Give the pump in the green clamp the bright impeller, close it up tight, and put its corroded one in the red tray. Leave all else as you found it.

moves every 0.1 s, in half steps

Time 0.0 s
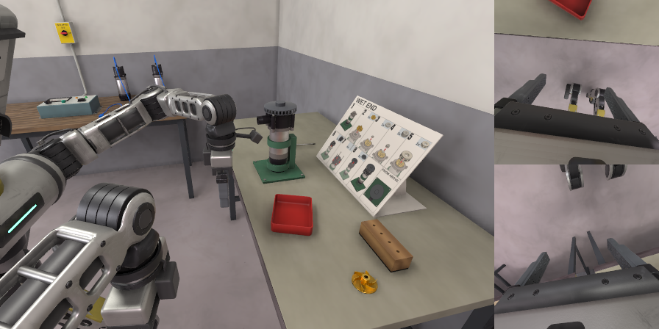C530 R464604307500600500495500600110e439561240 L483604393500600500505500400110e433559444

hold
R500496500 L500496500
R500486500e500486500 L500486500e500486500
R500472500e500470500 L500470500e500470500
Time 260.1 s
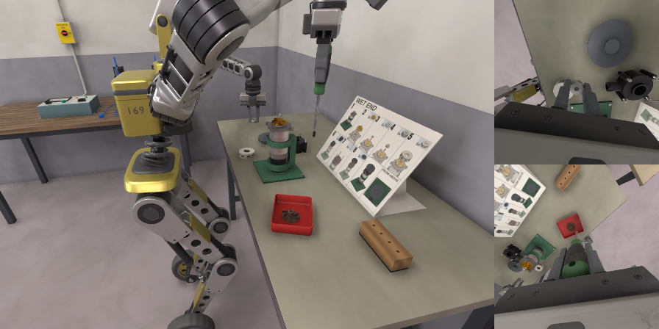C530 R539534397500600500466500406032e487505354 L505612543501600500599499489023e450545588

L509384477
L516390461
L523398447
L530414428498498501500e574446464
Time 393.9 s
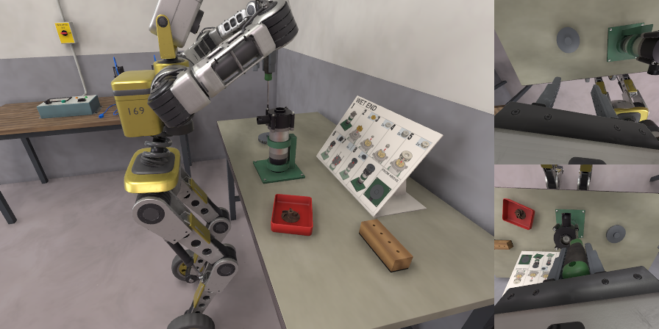C530 R517547494501600501463499593032e516509423 L508555548500600500486500401059e454530585

R500510500498610501500e485474495
R500510500498614501500e483476496
R500510500500614500500e483478496
R500510500500614500500e482478498
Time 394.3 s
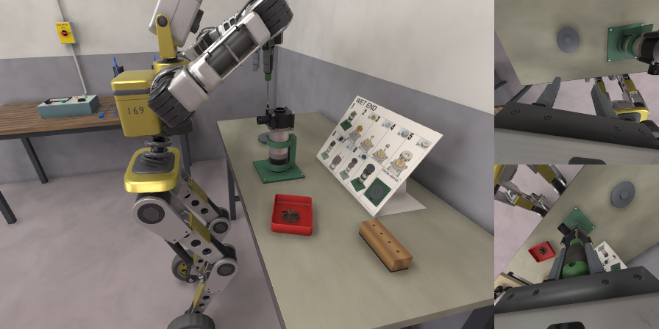C530 R517547494501600501544499590032e512503422 L508555548500600500486500401059e454530585

R500510500500616500500e480476499
R500510500500616500500e478476500
R500510500500614500500e477476501
R500510500500614500500e476476504
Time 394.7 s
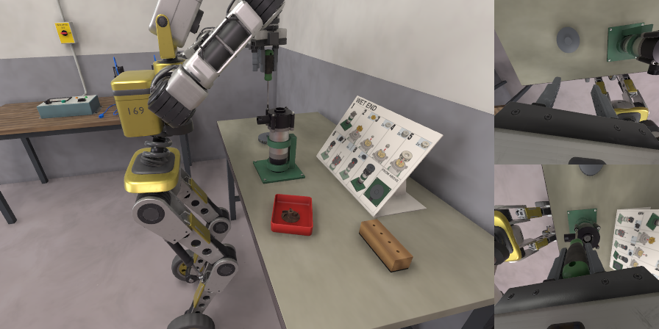C530 R517547493501600501597499525032e507497422 L508555548500600500486500401059e454530585

R500510500498616501500e473476506
R501510502498616501500e471476507
R500510500500616500500e469476508
R500510500500614500500e468476509
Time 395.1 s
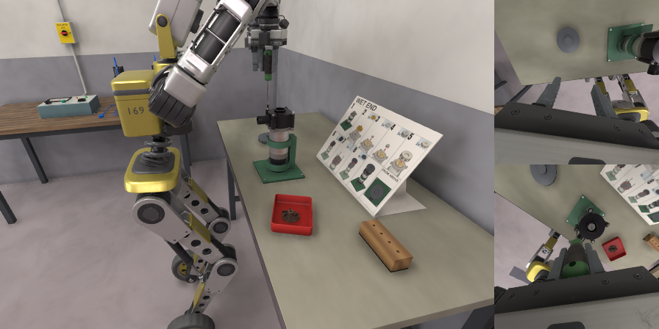C530 R517547493500600501582500442032e501492423 L508555548500600500486500401059e454530585

R500510500500614500500e465478513
R500510500498616501500e463480517
R500510500498616501500e466482517
R500510500497614499500e480490513
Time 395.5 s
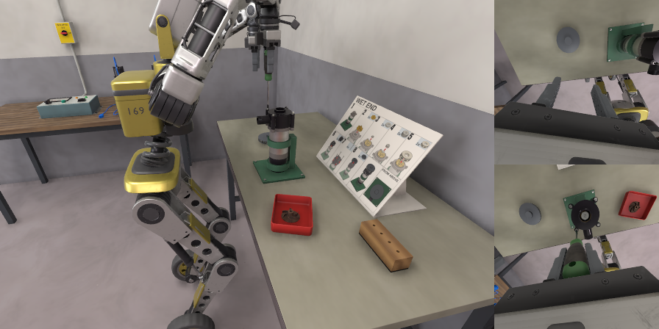C530 R517547494500600501509501400032e493487425 L508555548500600500486500401059e454530585

R500510500497614499500e494498506
R500510500498616501500e501502502
R502510499498616501500e498500504
R500508500498608501500e493498507
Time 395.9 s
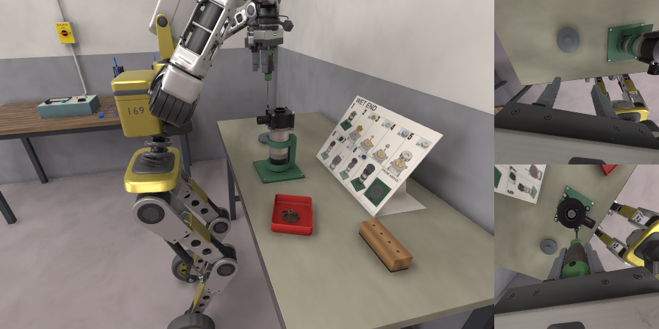C530 R517547494500600501430501428032e492486426 L508555548500600500486500401059e454530585

R500498500497568499500e492498505
R500488500497516499500
R499486498500456500500
R499492498500410500500
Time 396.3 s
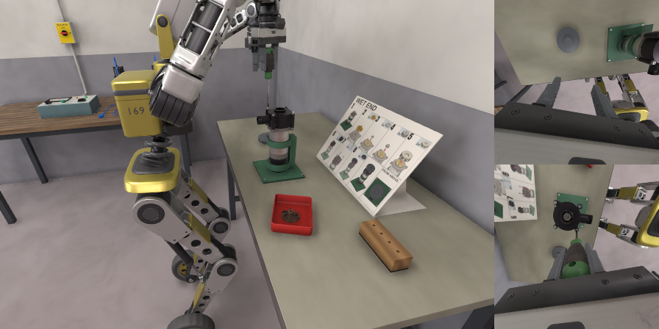C530 R517545494500600500421501439032e492487426 L508555548500600500486500401059e454530585

R502498499500390500500
R501500502500388500500
R500500500500388500500e529520493
R500498500500386500500
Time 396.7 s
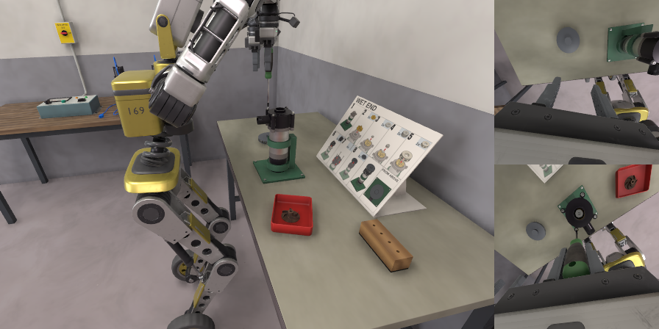C530 R517545493500600500493500400032e500491423 L508555548500600500486500401059e454530585

R500498500500386500500
R500500500500388500500e524518496
R500500500500386500500
R500500500500386500500e522520500
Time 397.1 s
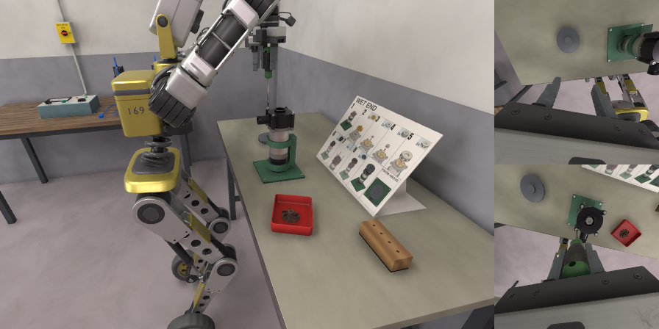C530 R517545494500600501571500430032e506496422 L508555548500600500486500401059e454530585

R500500500498386501500
R500500500500386500500
R500500500500388500500
R500500500500388500500
